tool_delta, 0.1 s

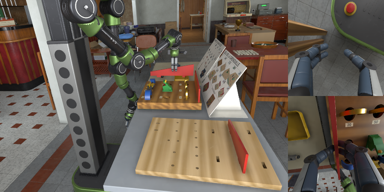R 186 401 1338, -2 100 -7, -16 -7 -98, 2, tips 0 -10 144, 12 10 146, -12 10 146. L -143 904 1386, 19 97 -15, -97 17 -18, 40, tips 0 29 146, 12 -28 147, -12 -28 147. Base. Camera 1284, -3 40 91, 100 7 0

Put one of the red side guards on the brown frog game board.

R500499517500500500498t500518491i500485493m500484492 L500500500500500500501t500500500i500500500m500500500 B500500500
